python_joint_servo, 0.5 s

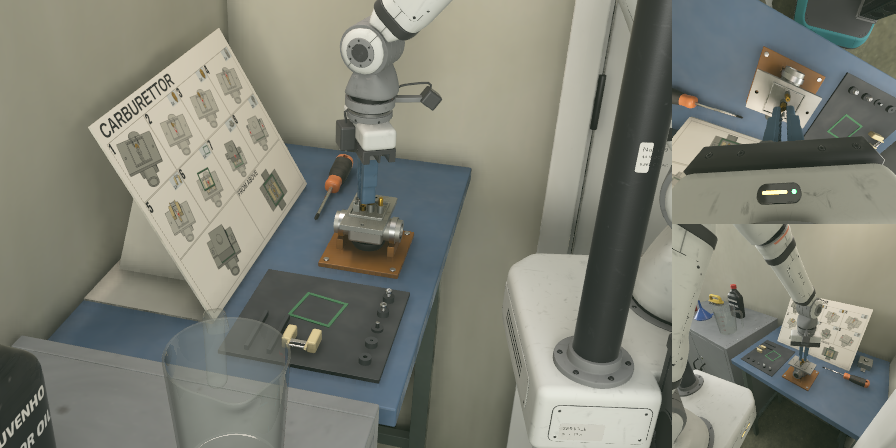R joints -64 23 117 0 40 -42, 264 412 96, 0 0 -100, -96 -28 0, 7. Torso joints 520. Base. Camera -892 428 699, 87 2 -49, 3 -100 2
arm.servo_j([-1.112, 0.404, 2.037, -0.005, 0.699, -0.736])
arm.gripper.move(0.007)
torso.move(0.520)
base.move(0.000, 0.000, 0.000)

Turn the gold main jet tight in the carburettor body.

arm.servo_j([-1.093, 0.405, 2.035, -0.001, 0.695, 0.366])
arm.gripper.move(0.000)
